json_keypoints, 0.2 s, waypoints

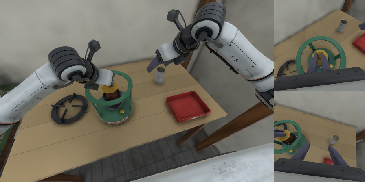R 520 -200 274, 53 14 -83, 26 -97 0, 80. L 519 31 216, 52 -23 -82, -42 -91 -1, 14. Base. Head -13 50. Camera 145 -17 584, 63 -14 -77, -22 -98 0
{"right": {"points": [456.4, -217.2, 374.2, 507.4, -151.6, 274.1, 533.0, -248.3, 273.8]}, "left": {"points": [456.9, 58.3, 314.5, 511.7, 15.2, 215.4, 526.1, 46.4, 215.7]}, "base": [0.0, 0.0, 0.000], "head": [-0.223, 0.873]}

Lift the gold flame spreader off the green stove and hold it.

{"left": {"points": [456.9, 58.4, 330.5, 514.7, 21.7, 231.4, 523.1, 39.9, 231.6]}, "base": [0.1, 0.0, 0.000], "head": [-0.221, 0.871]}
